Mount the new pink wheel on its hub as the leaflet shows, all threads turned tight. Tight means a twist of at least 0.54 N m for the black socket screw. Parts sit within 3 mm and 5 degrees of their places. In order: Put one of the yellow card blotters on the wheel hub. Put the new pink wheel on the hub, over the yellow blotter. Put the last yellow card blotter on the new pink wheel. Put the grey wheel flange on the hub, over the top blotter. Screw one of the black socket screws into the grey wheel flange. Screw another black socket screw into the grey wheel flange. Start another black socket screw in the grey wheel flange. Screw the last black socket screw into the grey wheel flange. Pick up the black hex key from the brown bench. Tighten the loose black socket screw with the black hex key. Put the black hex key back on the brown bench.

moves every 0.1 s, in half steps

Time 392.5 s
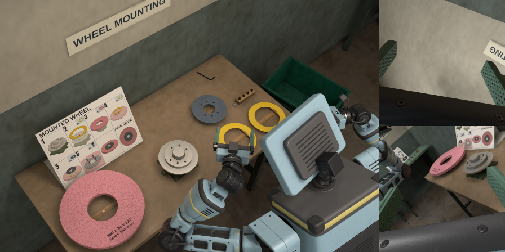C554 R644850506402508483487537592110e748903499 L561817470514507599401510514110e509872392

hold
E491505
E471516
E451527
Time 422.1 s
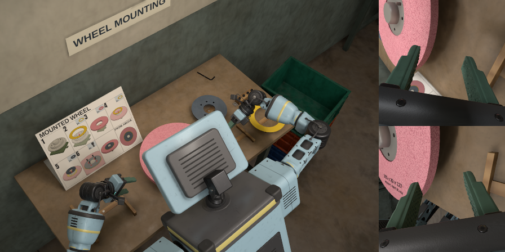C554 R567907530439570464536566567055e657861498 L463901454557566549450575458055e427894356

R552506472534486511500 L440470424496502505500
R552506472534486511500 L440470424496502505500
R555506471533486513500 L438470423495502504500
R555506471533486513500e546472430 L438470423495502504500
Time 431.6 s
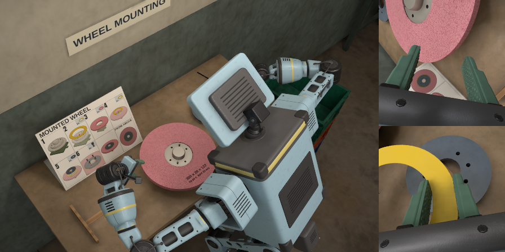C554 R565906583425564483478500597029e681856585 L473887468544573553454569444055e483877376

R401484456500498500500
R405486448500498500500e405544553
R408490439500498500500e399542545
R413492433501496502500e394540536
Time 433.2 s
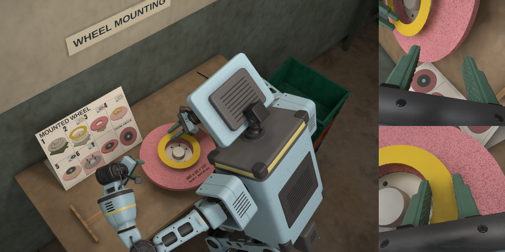C554 R503906522428565474464497593029e596885591 L473887468544572553454569444055e483877376

hold
hold
hold
R501510502
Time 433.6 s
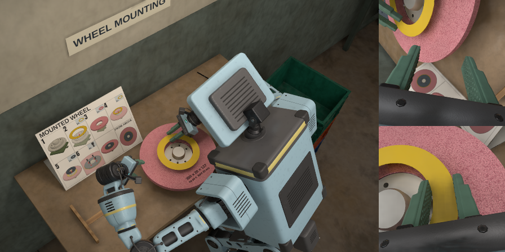C554 R503906521428564474464497593029e595885590 L473887468544572553454569444055e483877376

R501520502499498498500
R501524502
R502520499500500497509
R502512499
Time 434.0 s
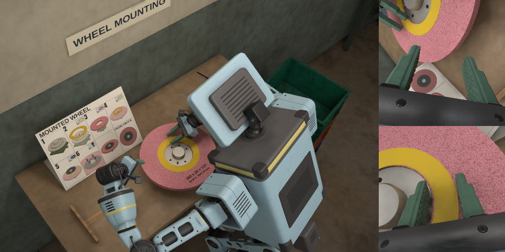C554 R503911522429565474463497593038e596887590 L473887468544572553454569444055e483877376

R500504500500500500500
hold
hold
hold
R501470502 L509502516498502501484
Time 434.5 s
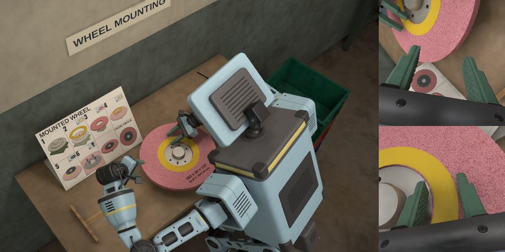C554 R503911522429565474463497593038e596888590 L473887468544572553454569444055e483877376

R506444510 L520504536498504501500
R527448543e536460530 L530506553500506503500
R548470574e578464541 L535510562498508504500
R561482590e605472542 L540510568495508504500
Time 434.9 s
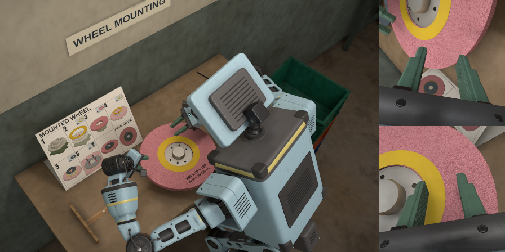C554 R509902530429565474463497593038e604880595 L478889478544574551451567445039e479881385

R563486591e614474534 L540510568497508503500
R562488590e613472524 L540510568498508504500
R562488590e610470514 L540510568498508504500
R563490591499502498500e612470507 L539510569497508503500
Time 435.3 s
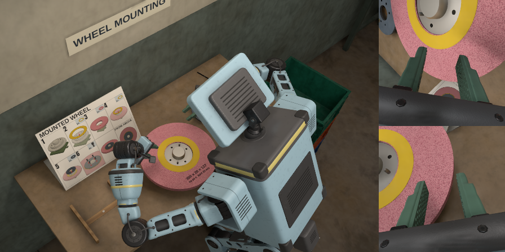C554 R523899550429565474463497593038e629874601 L487891493545576546445565447039e475885401

R563492591496506498500e607470498 L539510570497508503500
R564494590492512494500 L539508567498508504500
R566498583488518489500 L539510567498508504500
R560502567484522487500 L539510569497508505500
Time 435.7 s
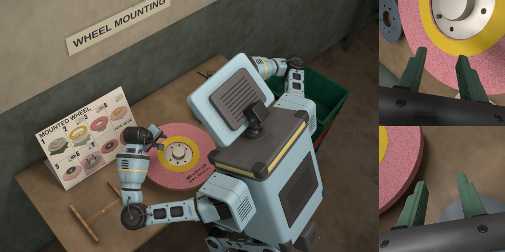C554 R537897569430567476471504596038e650868599 L495893508546578542441562449039e474886417

R549506550481526484500 L539510569497508505500
R539510533480528483500 L538510568497506503500
R532512522480528483500 L538510568497506503500
R530512519478528484500 L539510569498508504500
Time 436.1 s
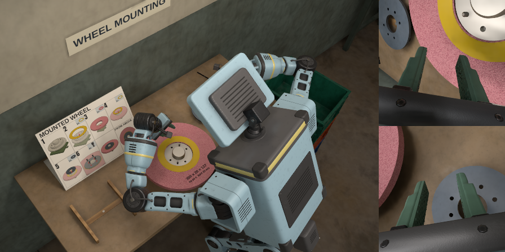C554 R546899577433571479492521597038e659866597 L504895523546581537436559451039e475886435

R530510519478528484500 L539510569498508504500
R530512519480528483500 L540510568498508504500
R531512518480528483500 L538510568498508504500
R531512518481528484500 L538510568498508504500
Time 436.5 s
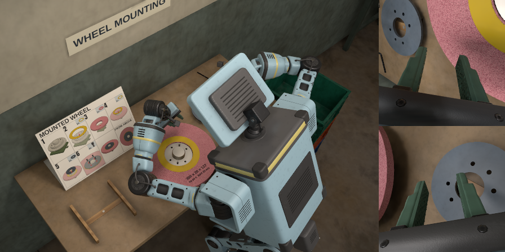C554 R553902581438576481516536592038e664864595 L512897538546583532431556454039e479884451

R531510518481528484500 L539510569498508504500
R531510518478528484500 L539510569498508504500
R530510519478528484500 L538510568498506504500
R530510519480528483500 L538510568498506504500
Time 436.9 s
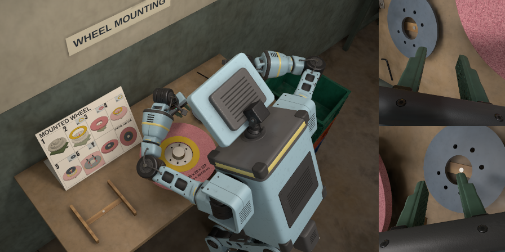C554 R560904585443580482539546580038e668862593 L521900553546584528427554457039e487880467

R531510518480528483500 L538510568498508504500
R530512516481528484500 L539516567498508504500
R531512518481528484500 L535526562498506504500
R533510517478528484500 L525548547497504503500
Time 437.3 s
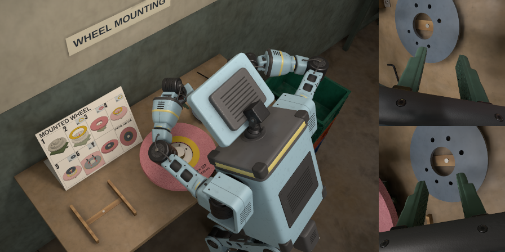C554 R566906589449584481561551562038e671861591 L529904568545586523423551461039e499876481

R532512515478528484500 L515566529498502501500
R529522515481526484500 L506572513
R526534515484522487500 L501566502
R515544508491514492500 L499552498
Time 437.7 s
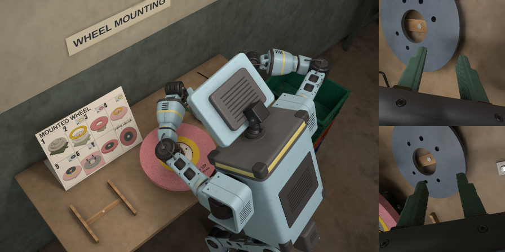C554 R573911592454586478576551541038e673860590 L531918571545587522423550461039e504881483

R505546503 L499536498
R503530500 L499518498
hold
R500500500
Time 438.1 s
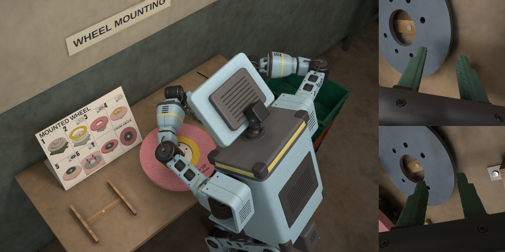C554 R574917592455586478578550538038e673861590 L531923571545587522423550461039e504883483

hold
hold
hold
R493524495 L510514505500502500500
R487546491 L518526508
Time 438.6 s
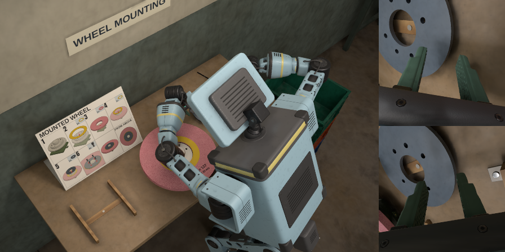C554 R573919592455586478577550538038e673862590 L531924571545587522423550461039e505884483

R485550489499500498500 L519530507
R485538492 L514524504
R488530492 L511520504503500500500
R489524494500500500490 L510518505503500500489
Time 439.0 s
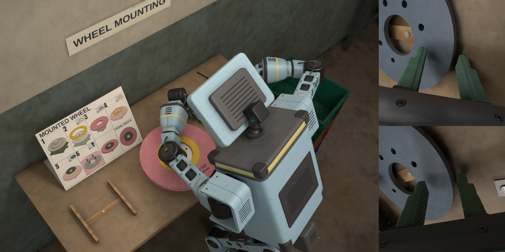C554 R570928590455587478578550538038e669865592 L535929573545586522422550462039e507886484

R490514495 L507512505
R492506497 L507506505
R492502497 L510502505
R488502495 L512502505
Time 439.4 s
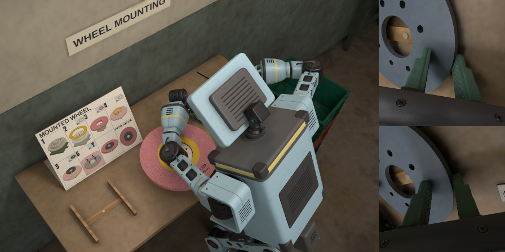C554 R569930590456587478578550538029e668866593 L536931573545587523422550462029e508887484

R486502493 L514502507
R486502493 L517502507
R486502493
hold
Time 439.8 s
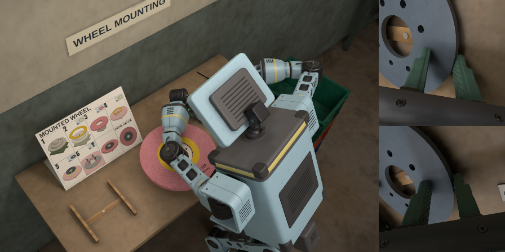C554 R569930590456587479578549538030e667867593 L536931573544587522422549461030e508886485

hold
R483488493 L517488507
R482470492 L518470508
R482440492 L521440509
R484416487498500504507 L522414504503502497507
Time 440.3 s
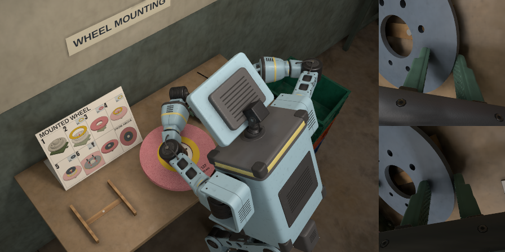C554 R568925590458588478579548538031e667866593 L535926574543588521422548460031e508884485

R478400477e494482505 L519398494
R467400462e487484509 L510398481
R454422434e471494515 L495420454
R443450409 L484446429503504492500
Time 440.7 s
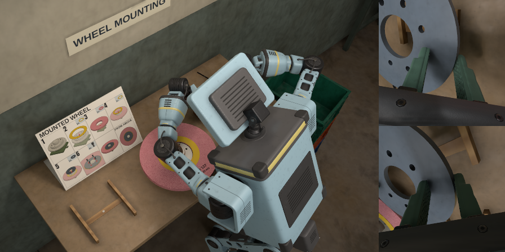C554 R565908584458588479580547538032e665863595 L532908568541588521421547460032e500877482

R437468396497500508500 L479464418503506492500e442526436
R438476395497502508500 L479470418503508492500
R443480394497506508500 L480476425505512493500
R443486394497510508500 L480482428505514493500
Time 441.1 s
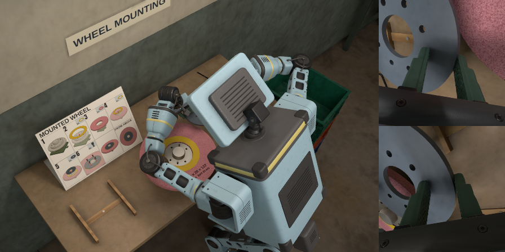C554 R555904564457588481581547535033e651866599 L522904549543588519420547463033e488880467

R443492394495510507500e397514518 L480486430503516492500
R444494395497510505500 L481488432505516490500
R447494395498512507500 L481490432506516492500
R444496395498512507500 L481490432505516493500
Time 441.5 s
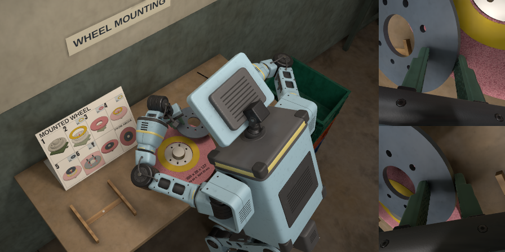C554 R547904544454588486584548526033e629869602 L512903533545588515416547472033e480882454

R442494397497510505500e354514481 L479488433503516492500
R444494398498510504500e351508468 L479488433503518492500
R444496398498510504500e353506452 L482490433503518492500e479492439
R444496398498510504500e358504440 L481490432503516492500e479484436
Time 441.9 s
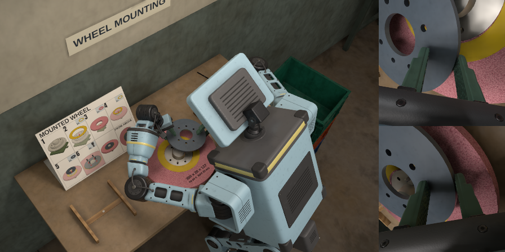C554 R538905523452587491586549516034e599871596 L503903517546588509414547482033e475882441

R443496401500510503500e368502429 L482488433503516492500e482484436
R447500408500510503500e385504425 L485492439503514492500e486482441
R458512436500506503500e429510445 L496506461503510492500e492490457
R473524468e471516472 L510522484502506493500
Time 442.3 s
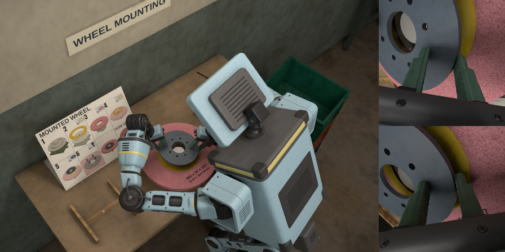C554 R531906506451587495587549508034e577873582 L495903504547588506413547490033e472878428

R481518490 L520516499
hold
hold
R485494497500498503500
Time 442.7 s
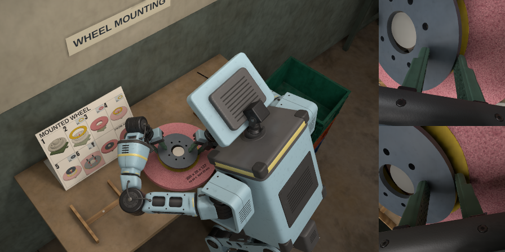C554 R530909505452587495587549508034e576875581 L495906503547588505412547491033e472879426

R483494499
hold
hold
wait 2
R487490503499492496500 L525498502501496486500
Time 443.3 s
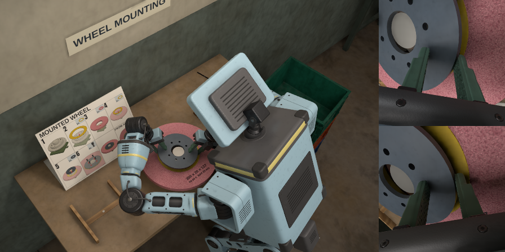C554 R530909505452588494587548508034e576875581 L495906503547588505413547490033e472879426

R490486506496488490500 L528502499500490479500
R487486506496488490500 L528504499499490477500
R485492505498492494500 L527504501500494482500
R486500502 L524504503
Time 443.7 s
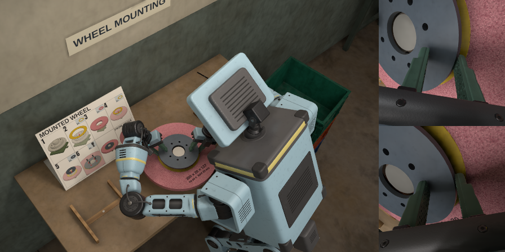C554 R531908506462592490591539514034e578873583 L496909502555583507418555484033e472882424

R484504500 L524504506
R483502499 L524502506
L522496504
hold
hold
